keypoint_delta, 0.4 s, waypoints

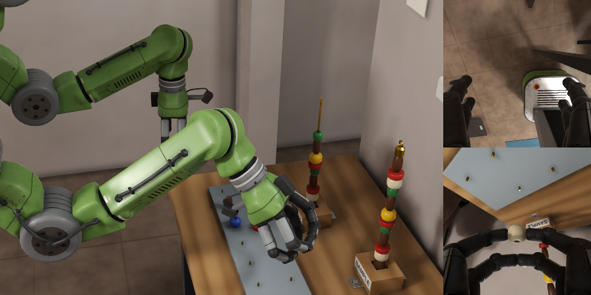R 146 743 843, 62 75 -22, 34 0 94, 17, tips 18 -16 131, 18 17 130, -18 7 126, -18 -6 126. L -108 839 1318, 0 100 0, 3 0 -100, 126, tips 18 74 147, 18 -74 147, -18 -74 147, -18 74 147. Base. Camera 843, 0 54 84, 100 0 0

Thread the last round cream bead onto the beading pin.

R502431567506500518495500490t500509495i500488494m500499499r500501499 L500500500i500500500m500500500 B500500500
